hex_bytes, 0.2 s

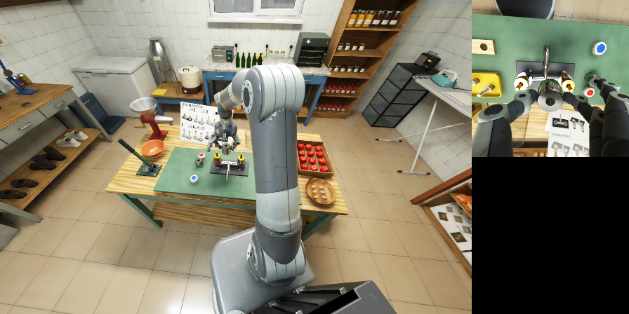R -54 627 621, -4 100 1, -99 -4 10, 47, tips 0 -37 176, 30 95 177, 0 34 177, -30 95 176. Base. Head -19 49. Camera 896, 0 75 66, 100 0 0

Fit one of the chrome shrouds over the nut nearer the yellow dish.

7855DF7F5800800800C96800800800800800800800800800800800800800800800800800
